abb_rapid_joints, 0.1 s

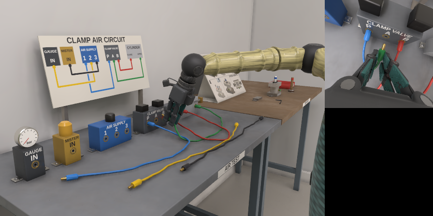R joints 103 51 80 113 77 74 57, 774 -192 62, 41 5 -91, 13 -99 1, 14. Torso joints 517. Camera 52 607 377, 67 -70 -25, -72 -69 0
MoveAbsJ [103.5,51.2,80.1,113.1,77.4,73.7,56.9], vmax, fine, tool0;
g_MoveTo 14.5;
Set_torso [516.9];

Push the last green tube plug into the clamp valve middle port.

MoveAbsJ [103.0,51.0,79.7,112.8,77.2,73.3,57.9], vmax, fine, tool0;
g_MoveTo 0.0;
